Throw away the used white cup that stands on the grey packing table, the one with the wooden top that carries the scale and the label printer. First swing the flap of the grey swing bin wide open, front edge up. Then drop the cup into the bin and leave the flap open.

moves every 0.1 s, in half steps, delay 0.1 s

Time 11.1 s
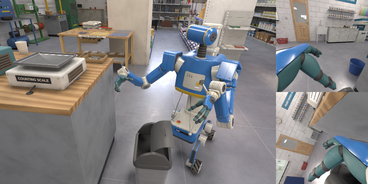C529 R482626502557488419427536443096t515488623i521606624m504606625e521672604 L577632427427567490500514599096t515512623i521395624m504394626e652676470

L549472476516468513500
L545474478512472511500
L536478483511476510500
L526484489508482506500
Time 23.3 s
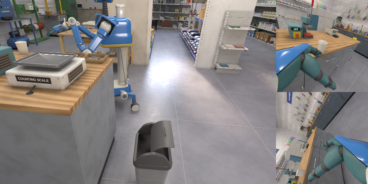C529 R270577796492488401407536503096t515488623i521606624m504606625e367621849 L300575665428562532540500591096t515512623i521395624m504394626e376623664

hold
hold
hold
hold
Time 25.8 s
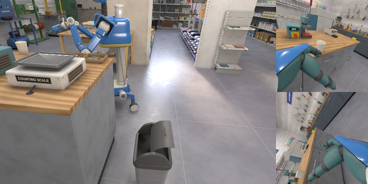C529 R268576797492488401407536503096t515488623i521606624m504606625e364621850 L297575666428561532541500591096t515512623i521395624m504394626e373623665

E583503
E554502
hold
hold
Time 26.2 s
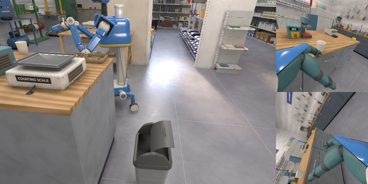C529 R268576797492488401407536503096t515488623i521606624m504606625e364621850 L297575666428561532541500591096t515512623i521395624m504394626e373623665

hold
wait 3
L502498496
L499498488
L493500476500498500500
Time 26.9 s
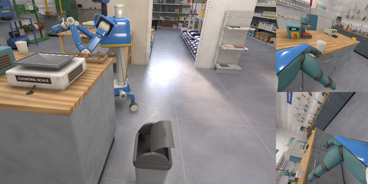C529 R268576797492488401407536503096t515488623i521606624m504606625e364621850 L297575666428561532541500591096t515512623i521395624m504394626e373623665

L485502454499494498500
L478504433498492497500
L470504414499492496500
L466506402499490496500
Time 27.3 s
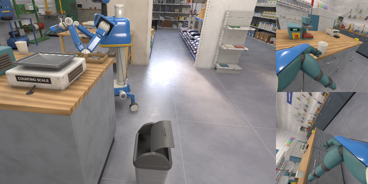C529 R268576797492488401407536503096t515488623i521606624m504606625e364621850 L294576658428563530538500592096t515512623i521395624m504394626e373622662

L465508397498490497500
L464508399497490495500
L461508401498490497500
L456510404498490497500
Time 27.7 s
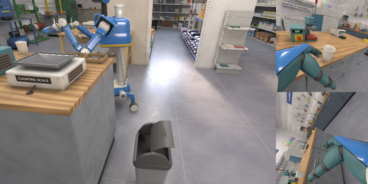C529 R268576797492488401407536504096t515488623i521606624m504606625e364621850 L287578638428565525532500595096t515512623i521395624m504394626e372618656

L452512409e492472471
L449514419499496498500
L450514428
L455514441
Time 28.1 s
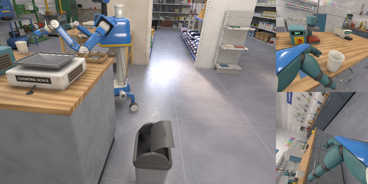C529 R268576797492488401407536504096t515488623i521606624m504606625e364621850 L277581620429567521528500596096t515512623i521395624m504394626e370612651

L464510459
L477506474
L491500487
hold
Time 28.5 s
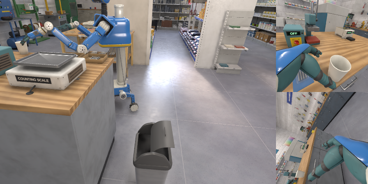C529 R268576797492488401407536504096t515488623i521606624m504606625e364621850 L269583611429567521528500596096t515512623i521395624m504394626e368608649

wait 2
L501498502
hold
L501496502
L501496502
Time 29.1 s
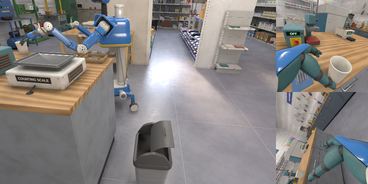C529 R268576797492488401407536503096t515488623i521606624m504606625e364621850 L269583610429567521528500596096t515512623i521395624m504394626e368608649

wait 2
L503498501
hold
L498500501
L491504504
L478512508
L466520511
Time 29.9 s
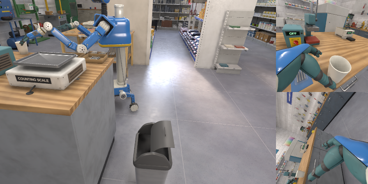C529 R269576797492488401407536504096t515488623i521606624m504606625e364621850 L268584611429567521528500596096t515512623i521395624m504394626e367607649

L454526515499498503500
L448530516
L450528515
L459524511500500500500
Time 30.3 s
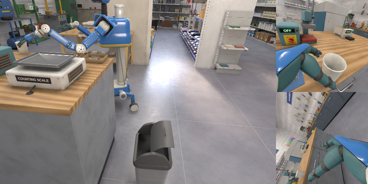C529 R269576797492488401407536504096t515488623i521606624m504606625e364621850 L259589614428567520527500596096t515512623i521395624m504394626e364607653

L468518510
L480510506
L488504504
hold
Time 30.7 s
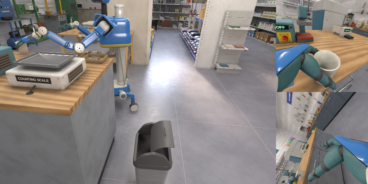C529 R268576797492488401407536504096t515488623i521606624m504606625e364621850 L252594616428567520527500596096t515512623i521395624m504394626e361605655

hold
L504498499
hold
Lt500490501i500505501m501505499
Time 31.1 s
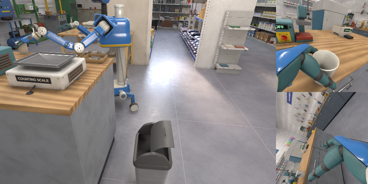C529 R268576797492488401407536503096t515488623i521606624m504606625e364621850 L251594616428567520527500596096t515512623i521395624m504394626e361605655

hold
Lt500491501i500506501m500504500
Lt500493500i500505500m500506500
Lt500493500i500505500m500506500
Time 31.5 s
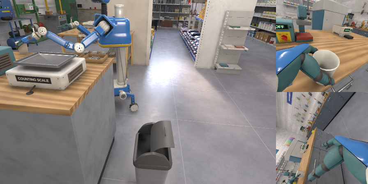C529 R268576797492488401407536503096t515488623i521606624m504606625e364621850 L251594616428567520527500596089t515503624i521400625m504398625e361605655

Lt500493500i500504500m500505500
Lt500493500i500504500m500505500
Lt500493500i500504500m500505500
Lt500498500i500499500m500505500
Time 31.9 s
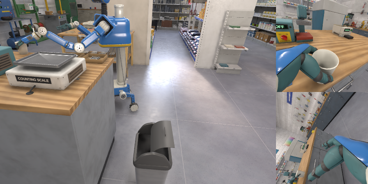C529 R268576797492488401407536503096t515488623i521606624m504606625e364621850 L251594616428567520527500596076t515496624i521406626m504405625e361605655

Lm500505500
Lt500495500i500502500m500501500
Lt500491500i500507500m500501500
Lt500486500i500509501m500502500
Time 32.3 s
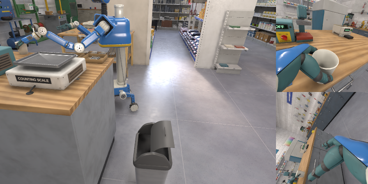C529 R268576797492488401407536503096t515488623i521606624m504606625e364621850 L251594616428567520527500596073t515495624i521406625m504408625e361605655

Lm500504500
L502496499t500487500i500507501
L502490499m500505500
L502482499
L503470501t501488500
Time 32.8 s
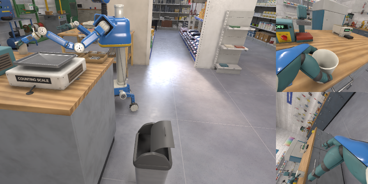C529 R268576797492488401407536503096t515488623i521606624m504606625e364621850 L251594616428567520527500596070t515493624i521408626m504408625e361605655

L506458501
L513450505
L525444512
L541446525
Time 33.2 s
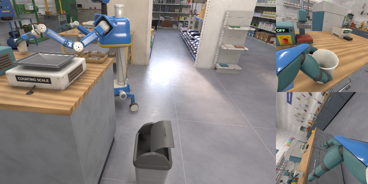C529 R268576797492488401407536503096t515488623i521606624m504606625e364621850 L252587616428567520527500596070t515493624i521408626m504408625e359602655

L554452533
L561462536e517518496
L559468532
L545478527
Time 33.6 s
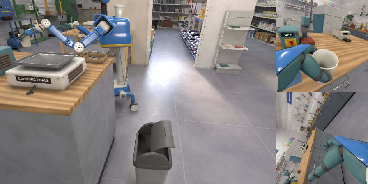C529 R268576797492488401407536503096t515488623i521606624m504606625e364621850 L261578622428566520527500596070t515493624i521408626m504408625e361604654

L530484518
L516490509t502487500i499507500m500504500
hold
hold
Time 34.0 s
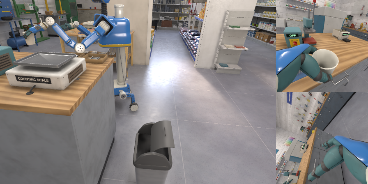C529 R268576797492488401407536503096t515488623i521606624m504606625e364621850 L268575626428567520527500596070t515493624i521408626m504408625e362606654

hold
hold
hold
L503496498
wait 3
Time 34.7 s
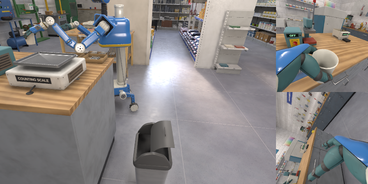C529 R268576797492488401407536503096t515488623i521606624m504606625e364621850 L268575626428567520527500596070t516493625i521408625m504408625e363606654

B498500501
B492502505
B483504510
B474506515
B465507520
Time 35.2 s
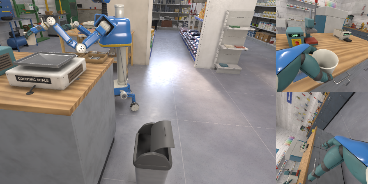C529 R270577795493488401407537502096t515488623i521606624m504606625e367621849 L272575624428567519526500597070t516493625i521408625m504408625e367606653

B457508525
Lt500488500i500507501 B449509529
B444511532
B438512536
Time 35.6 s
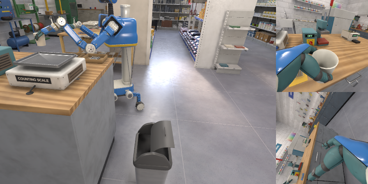C529 R286576785500488401407536496096t515488623i521606624m504606625e377621846 L300575614427567514519500598070t516493625i521408625m504408625e392606651

B434512538
B432512540
B431512540
B429513541
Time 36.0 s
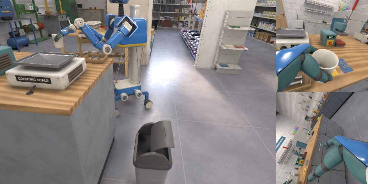C529 R311576772511488401408536485096t515488623i521606624m504606625e395621843 L344574604426567506508500600070t515493625i521408625m504408625e431606650

B430513540
B433512539
B436511537
B441511535
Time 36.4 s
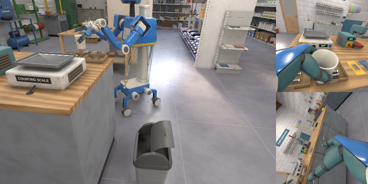C529 R340576761523488403410536475096t515488623i521606624m504606625e414621841 L392575598425566497496500600070t515493625i521408625m504408625e473606654

B447510531
B454509527
B461508523
B469506518
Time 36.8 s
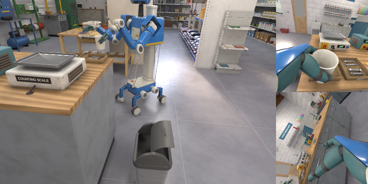C529 R363576755532488406413536466096t515488623i521606624m504606625e429621842 L430574598426566490487500599070t515493625i521408625m504408625e505606661

B478504513
B487503508
hold
B501505500
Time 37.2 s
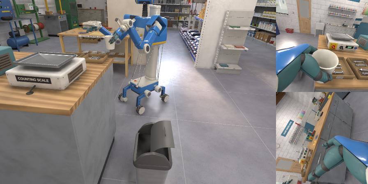C529 R373576753536488407414536463096t515488623i521606624m504606625e436621842 L447574599426566487483500598070t515493625i521408625m504408625e519606665

B505511498
B508520497
B511527497
B514535496
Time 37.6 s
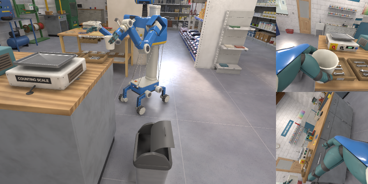C529 R373577751535488407415536463096t515488623i521606624m504606625e438621838 L446574596427567487483501599070t515493625i521408625m504408625e521606661

B516540495
B518547495
B520552494
B522556493
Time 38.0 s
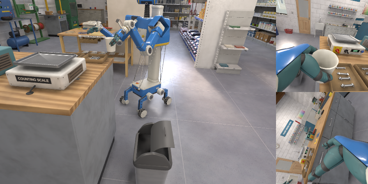C529 R379576735534488407414536464096t515488623i521606624m504606625e444621822 L451574579426567488484500599070t515493625i521408625m504408625e525606644

B524559493
B526563493
B527566492
B526567492
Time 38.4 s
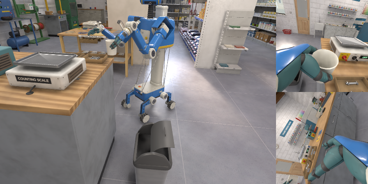C529 R387576712532488406413536466096t515488623i521606624m504606625e453621799 L455574555426567489486500599070t515493625i521408625m504408625e530606618

B526567492
B527568492
B527566493
B526564493
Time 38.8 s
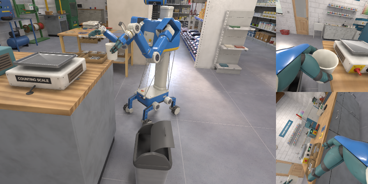C529 R395576686530488405412536468096t515488623i521606624m504606625e464621771 L459574527426567491489500599070t515493625i521408625m504408625e536606589

B525562493
B523558493
B521554494
B519549494
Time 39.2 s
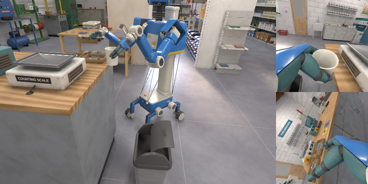C529 R402576662528488405412536470096t515488623i521606624m504606625e472621746 L463575501426567493491500600070t515493625i521408625m504408625e541606562

Lt499488499m501504500 B517543495
B515536496
B512530497
B509523497
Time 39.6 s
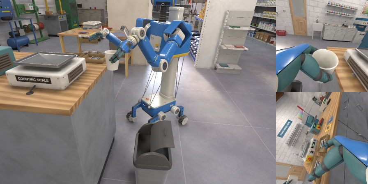C529 R407576644526489404411536471096t515488623i521606624m504606625e478621727 L465575483426567494492500600070t514493624i521408626m504408625e544606543

B506515498
Lt502488500m500504500 B503508499
hold
hold
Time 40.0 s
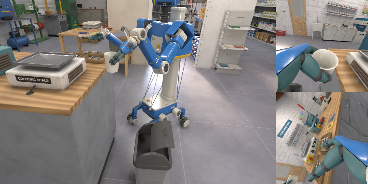C529 R408576637526488404411536472096t515488623i521606624m504606625e480621720 L466575476426567495493500600070t514493624i521408626m505408625e545606535

hold
hold
hold
L508508500
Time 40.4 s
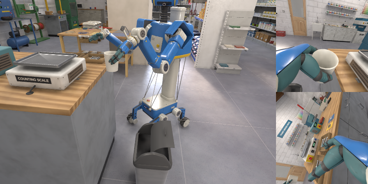C529 R408576638526488404411536472096t515488623i521606624m504606625e480621720 L465574477426567494493500600070t515493624i521408626m505408625e545606536

L517522502500498500500
L528544503500496500500
L539564500500492500500
L550586501500490500500
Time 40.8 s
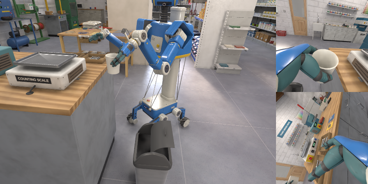C529 R408576638526488404411536472096t515488623i521606624m504606625e480621720 L468579477426567493491500600070t515493624i521408626m505408625e547610537

L556598502500490500500
L561602503500490500500
L560604501500490500500
L560604501500490500500e569556550
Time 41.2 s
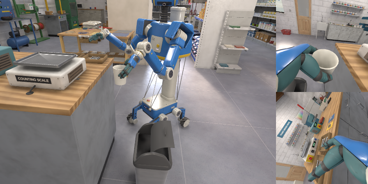C529 R408576638526488404411536472096t515488623i521606624m504606625e480621720 L478598477426567488485500599070t515493624i521408626m505408625e558623545

L560604501502490499500e568550552
L561604503502490499500e564544555
L561604503500488500500e561540558
L559604503500490500500
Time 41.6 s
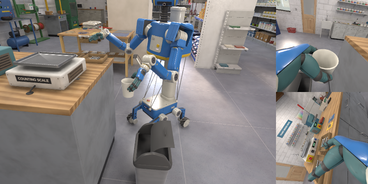C529 R408576638526488404411536472096t515488623i521606624m504606625e480621720 L490619477428567484478500598070t515493624i521408626m505408625e572634555

L558604501500490500500t502488499
L560606501500490500500e552524557
L558604501500488500500e564514539
L561606503500488500500e563510535
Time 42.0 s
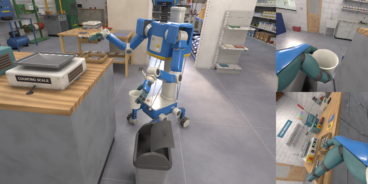C529 R408576638526488404411536472096t515488623i521606624m504606625e480621720 L501640477429567478471500596070t516493624i521408626m505408625e583640567

L558602501500490500500e551508536
L552604503500490500500e545504528
L544602503500490500500e531502523
L533600501500492500500e520500513
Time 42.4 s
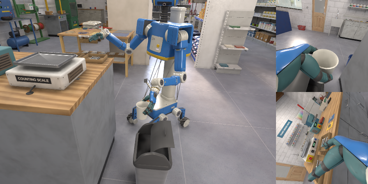C529 R408576638526488404411536472096t515488623i521606624m504606625e480621720 L512661477431567473464500593070t516493624i521408626m505408625e594641573

L521600503501494502500e506502509
L511594501500494500500e492502502
L504592501e484502496
L500578500500496500500e483500492
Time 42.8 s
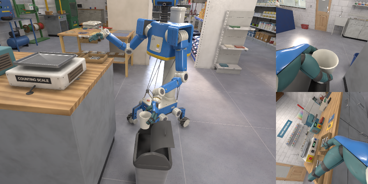C529 R408576638526488404411536472096t515488623i521606624m504606625e480621720 L517681477432567470460500591070t516493624i521408626m505408625e596642576

L501570502e486498487
L502556501
L502544499
L500530500e484500496
